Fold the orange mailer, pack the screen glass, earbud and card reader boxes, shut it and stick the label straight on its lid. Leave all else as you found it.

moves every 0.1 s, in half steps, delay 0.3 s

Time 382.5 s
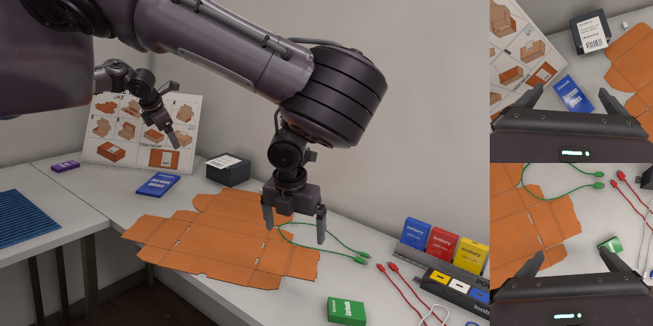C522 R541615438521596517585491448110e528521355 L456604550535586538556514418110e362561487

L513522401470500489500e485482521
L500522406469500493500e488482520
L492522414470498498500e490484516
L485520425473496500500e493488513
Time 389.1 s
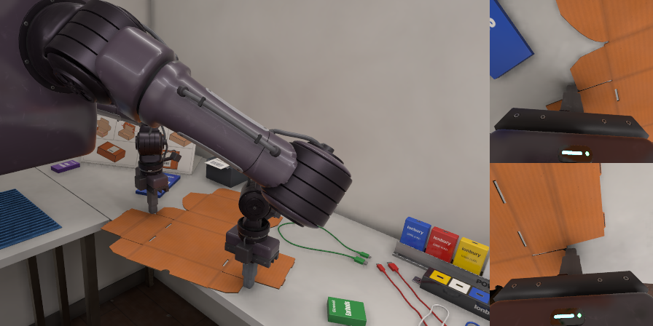C522 R516647433501600500586499448000e526551364 L448647510503600501566499424000e374561509

R438506501 L497504540
R442506504e494512517 L496504538
R448506503 L494504529
R450506504 L495504525
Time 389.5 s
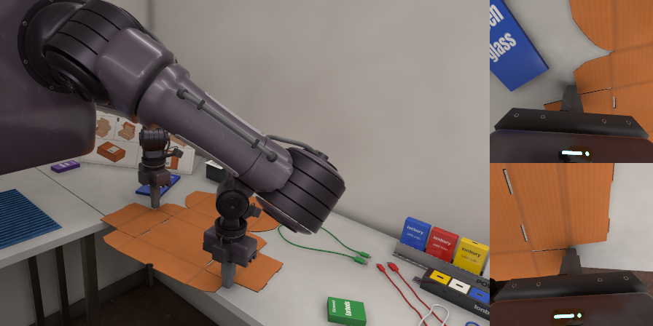C522 R505647432502600500586499448000e525554366 L448647518502600501566499424000e375559510

R467504503 L494504519
R480500500 L495500513
R488490497 L496490511
R497472497500500500540 L497472505502500498500
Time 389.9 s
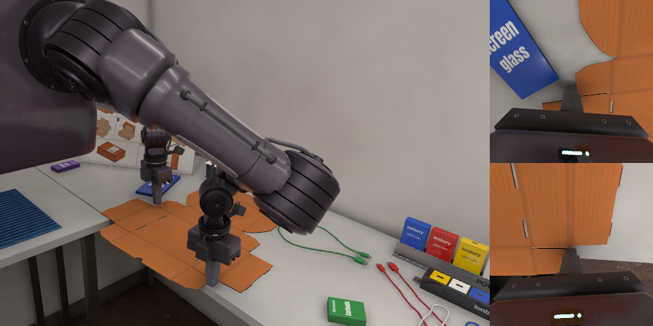C522 R496647432501600500586499448000e524556368 L448647524502600501566499425000e376558511

R496442507502502498540e519468514 L496440489503498495500e481476514
R491426523507502497540e524462532 L492424472504496491500e462472516
R482448553512504490540e510488549 L486452444506492481500
R472484582517508487540e492518566 L481488418508490473500
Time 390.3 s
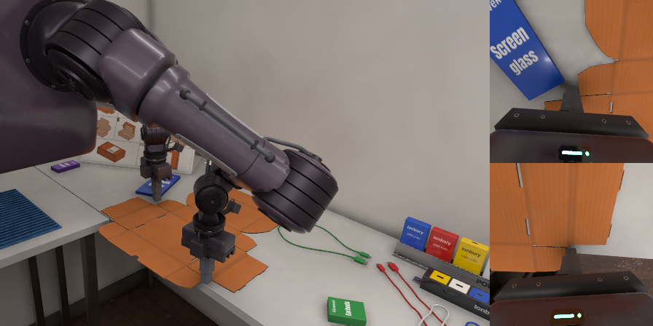C522 R494645433501600500586499449000e524556368 L447645526503600502566499425000e375557512

R469500596521508486540 L477504407509488469500
R471504598522508484540 L479508406509488467500
R472506594522508484540 L481508406509488467500
R472506590521508486540 L483506408509488469500
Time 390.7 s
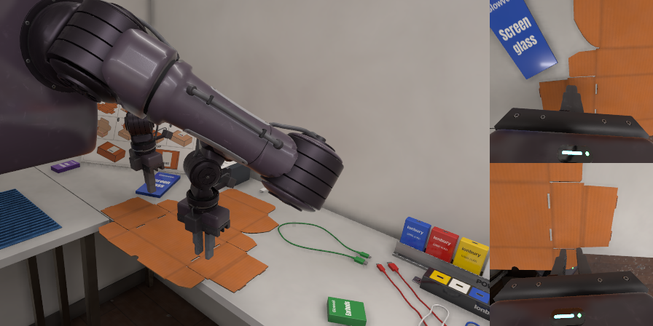C522 R491635444507599509584499445026e526553378 L445635515516598507569494428000e360554512

R477504579519508488531 L484504421508490473500e435500461
R482502564517506489500 L486504433507492477500e447506460
R483502558515504489500 L486504440507492479500
R488502538510502492500 L488504442507492479500
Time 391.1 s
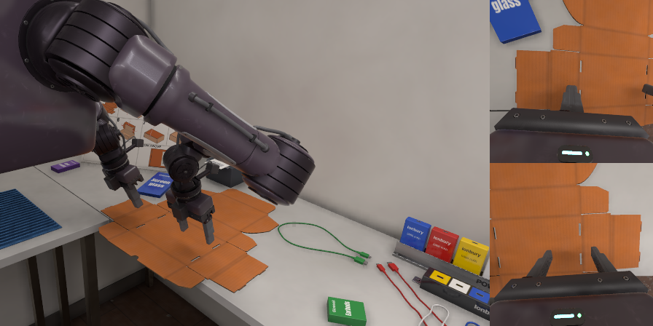C522 R484636468520595525579499439091e519560396 L440636492540590517573480435000e337554503

R495500513 L488504442507492479500e485530464
R500498498502500500500 L488502440507492479500e486544450
Re506492501 L485504429509490475500e487556430
L480506420510486472500e493560419
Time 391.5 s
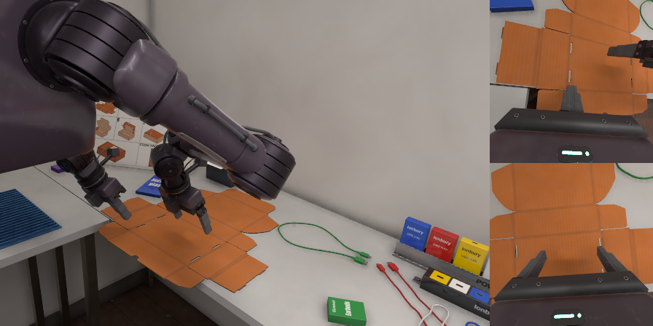C522 R481637479527591532578499437100e515562402 L437637480551583522573472438000e332556498

L481528428511488476500
L488560450510492482500
L496556472504496489500
L498526489
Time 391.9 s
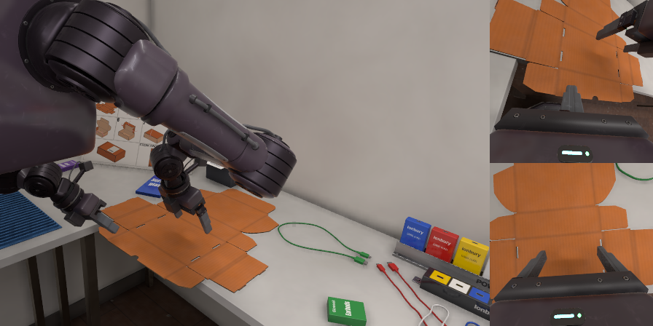C522 R481636479527591533578499437100e516561402 L433639465563571531572461442000e329566483

hold
hold
hold
hold
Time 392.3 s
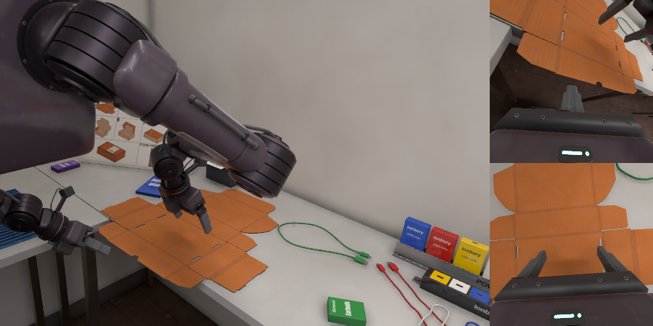C522 R481636479527591532578499437100e516561402 L431648458568564536570457443000e331573475

R500500498 L500500498
R502500498 L502500498
hold
hold
R499504496 L502502498
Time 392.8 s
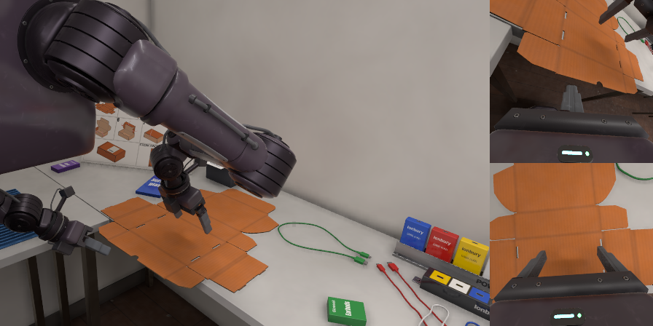C522 R481637479527591532578499437100e516561402 L431648458568564536570457443000e331573475

R497530493 L512510503
R498556491 L521520509500498500500
R497548493500498502500 L527524510
R499526496 L526524512
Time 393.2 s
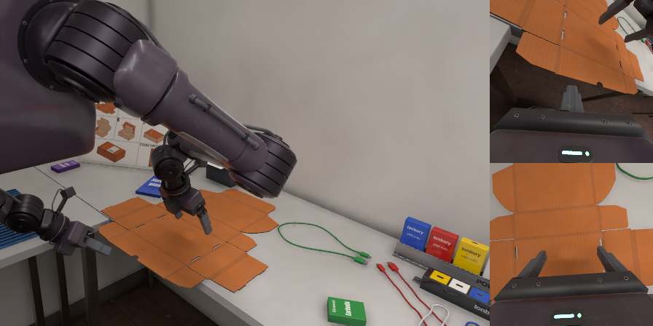C522 R481638478527591533578500437100e516561402 L432649458568564536570457443000e331574475

R498514498502500500500 L524522511502500500500
R501520496 L522518511
R501522496 L515488507498500500500
L503456505e490486520
